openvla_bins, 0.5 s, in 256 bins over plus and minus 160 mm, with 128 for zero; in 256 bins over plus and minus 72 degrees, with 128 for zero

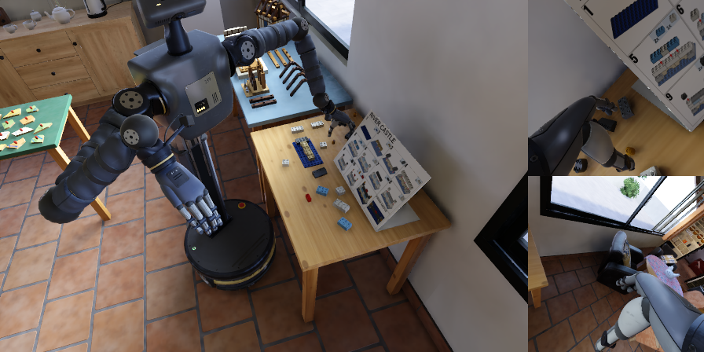R -151 80 732, 8 68 73, 74 45 -50, 96, tips 15 -12 123, 21 106 124, 4 106 125, -13 107 122, -28 104 102. L 375 -207 1518, 8 68 73, -100 6 4, 89, tips 15 5 124, 24 -99 125, 6 -99 125, -10 -41 63, -22 -39 57. Base. Camera 1075, -8 -68 -73

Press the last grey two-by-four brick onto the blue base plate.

128 128 128 128 128 128 255 128 128 128 128 128 128 128 128 128 128 128 128 128 128 128 185 139 122 129 135 136 237 128 128 128 128 128 128 128 128 128 128 128 130 128 128 129 128 128 128
